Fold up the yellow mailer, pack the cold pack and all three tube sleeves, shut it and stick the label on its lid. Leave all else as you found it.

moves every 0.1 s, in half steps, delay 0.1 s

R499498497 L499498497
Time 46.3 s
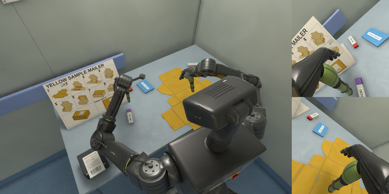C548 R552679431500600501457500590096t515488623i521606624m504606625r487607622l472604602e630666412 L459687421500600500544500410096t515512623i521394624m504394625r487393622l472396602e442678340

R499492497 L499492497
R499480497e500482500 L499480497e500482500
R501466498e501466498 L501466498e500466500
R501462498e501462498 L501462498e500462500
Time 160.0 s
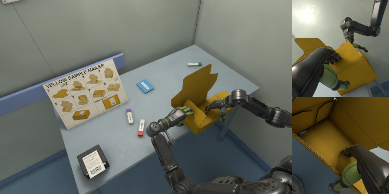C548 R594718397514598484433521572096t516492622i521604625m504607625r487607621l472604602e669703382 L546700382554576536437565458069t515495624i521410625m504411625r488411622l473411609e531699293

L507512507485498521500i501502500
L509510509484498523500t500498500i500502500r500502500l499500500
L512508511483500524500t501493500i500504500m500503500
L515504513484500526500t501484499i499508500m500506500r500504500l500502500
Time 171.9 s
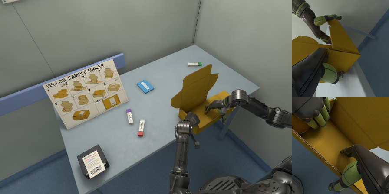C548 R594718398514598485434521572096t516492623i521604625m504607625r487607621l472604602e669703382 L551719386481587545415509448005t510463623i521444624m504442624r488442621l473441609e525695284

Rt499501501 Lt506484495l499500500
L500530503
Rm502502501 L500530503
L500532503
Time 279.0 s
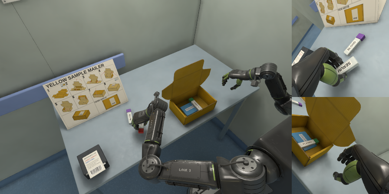C548 R614687432486598512424482563035t515522624i521571626m504572626r488572622l473574609e690699401 L482711383500600500600500491022t516472624i521435626m504435625r488436622l473439609e499668305

hold
L500476497500516500500
L500454497500532500500
L501444498502538501500e488470472
L506448499500538500500t500473490e490472473
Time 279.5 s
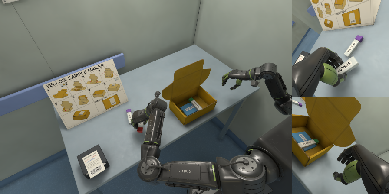C548 R614687432486598512424482563035t515522624i521571626m504572626r488572622l473574609e690699401 L482705383500600500597500476022t516472624i521435626m504435625r488436622l473439609e497664300

L514456498500536500500e491476474
L527464497500536500500
L538472495500538500500
L546476494500538500500
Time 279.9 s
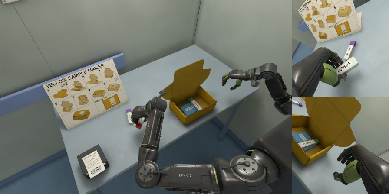C548 R614687432486598511424482563035t515522624i521571626m504572626r488572622l473574609e689699401 L486697383499600500587501451022t516472624i521435626m504435625r488436622l473439609e495660295

L549480493501538498500
L549480493501538498500
L546480494500536500500
L548480495500536500500
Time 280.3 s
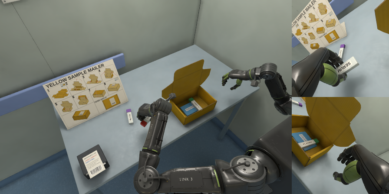C548 R614687432486598512424482563035t515522624i521571626m504572626r488572622l473574609e689699401 L496693382500600500570500428022t516472624i521435626m504435625r488436622l473439609e495659290

L548480498501538498500
L548484502500538500500
L546490511500538500500
L544494521501538498500
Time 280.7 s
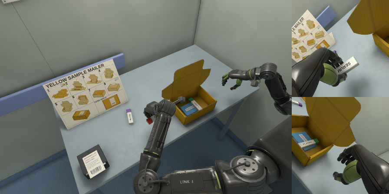C548 R614687432486598512424482563035t515522624i521571626m504572626r488572622l473574609e689699401 L506690382499600500547501412022t516472624i521435626m504435625r488436622l473439609e495658289

L543496526501536498500
L545496527500536500500e500500524
L545496527500538500500
L543498526500538500500
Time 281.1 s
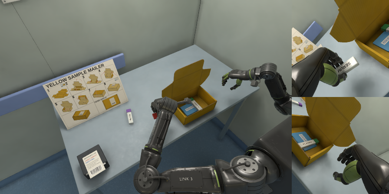C548 R614687432486598512424482563035t515522624i521571626m504572626r488572622l473574609e690699401 L515690388500600500521500402022t516472624i521435626m504435625r488436622l473439609e495659295

L544498524500536500500
L543498526500536500500
L543498526501538498500
L543498526501538498500
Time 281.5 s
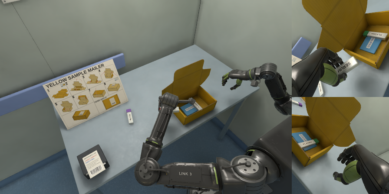C548 R614687432486598512424482563035t515522624i521571626m504572626r488572622l473574609e690699401 L524690394500600500493500400022t516472624i521435626m504435625r488436622l473439609e496660302

L543496526503536500500
L545496527502536501500
L544498524500538500500
L544498524500538500500
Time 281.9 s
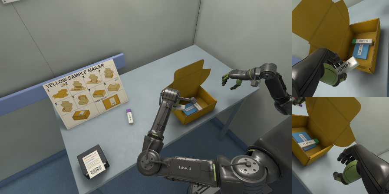C548 R614687432486598512424482563035t515522624i521571626m504572626r488572622l473574609e690699401 L533689400500600500465500406022t516472624i521435626m504435625r488436622l473439609e498662311

L543498526500536500500
L543498526500536500500
L543498526503538500500
L543496526503538500500
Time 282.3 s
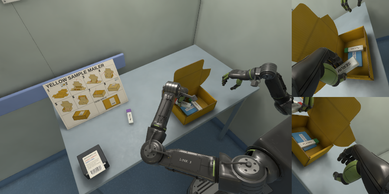C548 R614687432486598512424482563035t515522624i521571626m504572626r488572622l473574609e690699401 L542690406500600500441500420022t516472624i521435626m504435625r488436622l473439609e502663322

L543496526500536500500
L541498525500536500500e528492554
L539504525500536500500
L534512524502534501500
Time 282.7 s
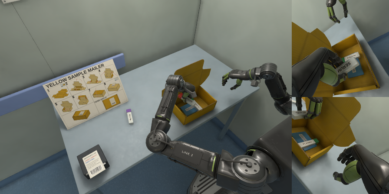C548 R614687432486598512424482563035t515522624i521571626m504572626r488572622l473574609e690699401 L552690412501600500421501439022t516472624i521435626m504435625r488436622l473439609e508662333

L523544519502522501500
L511574513500510500500
L500594507
L498596503
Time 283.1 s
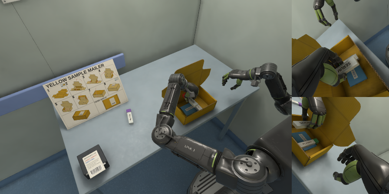C548 R614687432486598512424482563035t515522624i521571626m504572626r488572622l473574609e690699400 L556702416500600500413500451022t516472624i521435626m504435625r488436622l473439609e513669337

L498568499
L500532497
L500510497
L500508497t500479494i499514496m501506498
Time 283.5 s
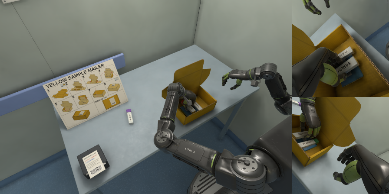C548 R614687432486598511424482563035t515522624i521571626m504572626r488572622l473574609e690699400 L555714417500600500413500451022t516472624i521435626m504435625r488436622l473439609e514674336

L500506497t500493499i500505499m500502500r500501500
Lt500501500i500499500m500499500r500499500l500499500
Lt500502500i500496500m500497500r500497500l500496500
Lt500504500i500495500m500495500r500495500l500494500
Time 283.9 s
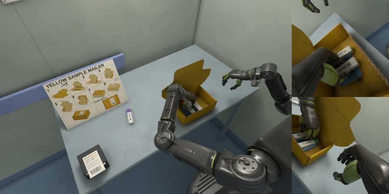C548 R614687432486598512424482563035t515522624i521571626m504572626r488572622l473574609e690699400 L555716417500600500413500451026t516475625i521434626m504434625r488435622l473439609e514674336

Lt500505500i500494500m500494500r500493500l500490500
Lt500503500i500497500m500496500l500491500
hold
Lt500499500
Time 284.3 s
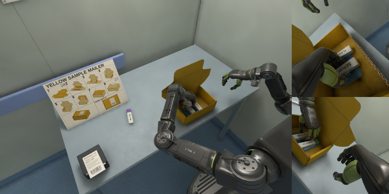C548 R614687432486598512424482563035t515522624i521571626m504572626r488572622l473574609e690699400 L555716417500600500413500451036t515479625i521428626m504428625r488428622l473428609e514674336

hold
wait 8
L500462497e492478504
L500424497t500505500i500495500m500495500r500495500l500494500
L500400493t500512500i500488500m500488500r500489500l500491500
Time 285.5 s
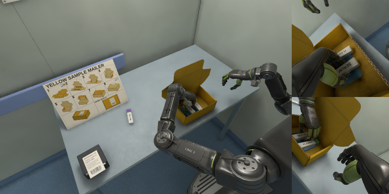C548 R614687432486598511424482563035t515522624i521571626m504572626r488572622l473574609e690699401 L555710417500600500413500451035t515478625i521428626m504428625r488427622l473426609e513670336

L503402485500498500500m500490500
L492424480500490500500l500496500
L480452476500478500500l500497500
L467478471498470499500l500497500
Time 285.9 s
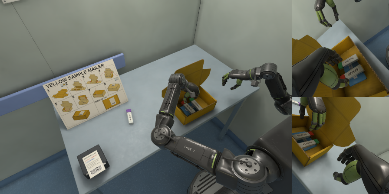C548 R614687432486598511424482563035t515522624i521571626m504572626r488572622l473574609e690699401 L554693414500600500416500446058t515489625i522417626m504417625r488417622l473417609e509664334

L459492471500466500500
L457498471500462500500
L458500472500462500500e472494446
L459500471500464500500e474490447
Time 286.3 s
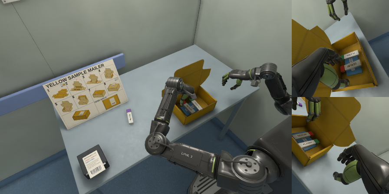C548 R614687432486598511424482563035t515522624i521571626m504572626r488572622l473574609e690699401 L546691408500600500433500426058t515490625i522416626m504417625r488417622l473414609e503663323

L458498470500464500500
L458500470500462500500
L458500472500462500500
L458500472500464500500
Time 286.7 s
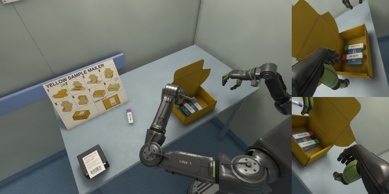C548 R614687432486598511424482563035t515522624i521571626m504572626r488572622l473574609e690699401 L536692402500600501456500410058t515490625i521416626m504417625r488417622l473414609e498662311

L458498472500464500500
L458498470500464500500
L458498470500464500500
L458500472500462500500
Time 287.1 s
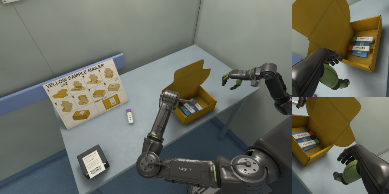C548 R614687432486598511424482563035t515522624i521571626m504572626r488572622l473574609e690699401 L527692396500600501482501402058t515490625i522416626m504417625r488417622l473414609e496661302

L458500472498462499500
L459500471498464499500
L459500471499464502500
L459498471499464502500
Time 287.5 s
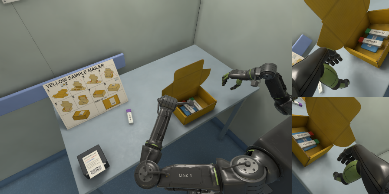C548 R614687432486598512424482563035t515522624i521571626m504572626r488572622l473574609e690699401 L518692390501600501510501400058t515490625i521416626m504417625r488417622l473414609e495660294

L458498472500462500500
L458500472500462500500
L460500474499464502500
L457498481499464502500
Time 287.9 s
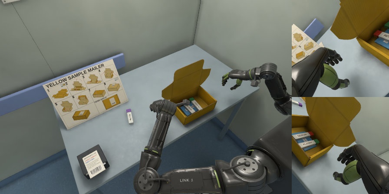C548 R614687432486598512424482563035t515522624i521571626m504572626r488572622l473574609e690699401 L509692384500600501537501407058t515490625i521416626m504417625r488417622l473414609e495659289

L457498491500464500500
L456498503500462500500
L456498513499462502500e499498529
L457498518499464502500
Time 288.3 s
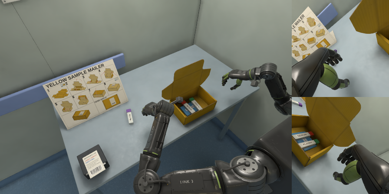C548 R614687432486598512424482563035t515522624i521571626m504572626r488572622l473574609e689699401 L499692383500600501561500421058t515490625i521416626m504417625r488417622l473414609e495659291

L454496519500464500500
L456498517500462500500
L456496517499462502500
L456498517500464503500
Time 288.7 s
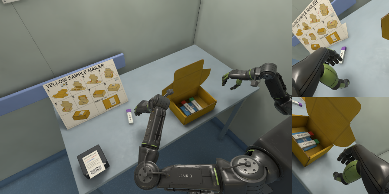C548 R614687432486598512424482563035t515522624i521571626m504572626r488572622l473574609e689699401 L489692387500600500581500441058t515490625i521416626m504417625r488417622l473414609e496659299

L454498519500464503500
L454498519500464500500
L454496519500464500500
L453496518499462502500
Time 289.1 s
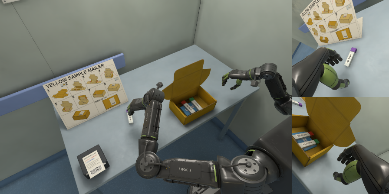C548 R614687432486598512424482563035t515522624i521571626m504572626r488572622l473574609e690699401 L479692391500600500594500465058t515490625i521416626m504417625r488417622l473414609e497660309

L456498517499462502500
L459500520502464501500
L462504522502464501500
L469512527500462503500
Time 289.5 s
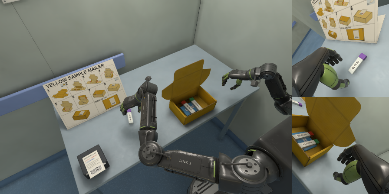C548 R614687432486598512424482563035t515522624i521571626m504572626r488572622l473574609e690699401 L469693396500600500600500492058t515490625i521416626m504417625r488417622l473414609e500659320

L475520531499462502500
L479532532499464502500
L485542528502468501500
L493562517502480501500e530512541
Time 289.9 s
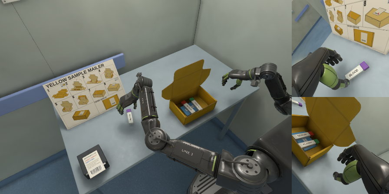C548 R614687432486598512424482563035t515522624i521571626m504572626r488572622l473574609e690699401 L463699402500600499598500520058t515490625i521416626m504417625r488417622l473414609e508659335

L497576508
L497554500
hold
hold
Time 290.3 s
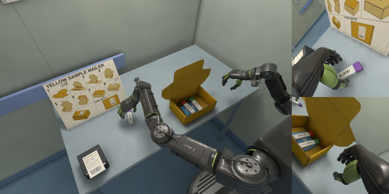C548 R614687432486598512424482563035t515522624i521571626m504572626r488572622l473574609e690699401 L462711404500600500597500525058t515490625i521416626m504417625r488417622l473414609e511663337

hold
L504516498t500495500i500504500m500505500r500505500l500505500
L504534498500498500500
L504540498t499495500i500504500
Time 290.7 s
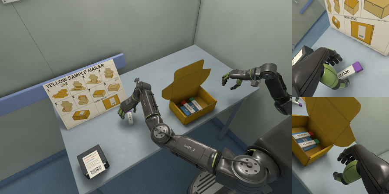C548 R614687432486598512424482563035t515522624i521571626m504572626r488572622l473574609e690699401 L462714404500600500597500525054t516488625i521419626m504420625r488419622l473418609e512664337

L504534498t500496500
L504522498t500488498i499506499m500504499
Lt500496499i499504499m500502499
Lt500503500i500499500m500499500
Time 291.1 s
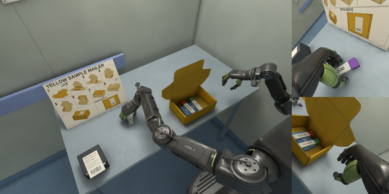C548 R614687432486598512424482563035t515522624i521571626m504572626r488572622l473574609e690699401 L463720404500600500597500526039t515478624i521424625m504424625r488421622l473419609e513667338

Lt500498501i500505500m500505501r500506500l500507500
Lt500491501i500512500m500511501r500512500l500513500
Lt500489500i500512500m500512500r500513500l500512500
Lt500498500i500501500m500501500r500507500
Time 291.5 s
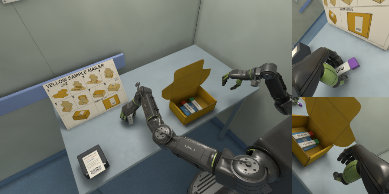C548 R614687432486598512424482563035t515522624i521571626m504572626r488572622l473574609e690699401 L463720404500600500597500526028t515474625i521432625m504431626r488430622l473429609e513667338

Lt501489497i500504499m500502499r500505500l500504500
Lt502478493i500510497m500505498r500503499
Lt502473490i500514495m500507497r500506498
Lt501475491i499515495r500506498
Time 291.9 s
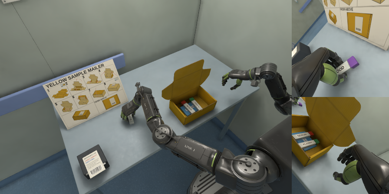C548 R614687432486598512424482563035t515522624i521571626m504572626r488572622l473574609e690699401 L463720404500600500597500526023t516471624i521433625m504433625r487434622l473435609e513667338

Lt501475491i499516495m500508498l500502500
hold
hold
Lt500474490
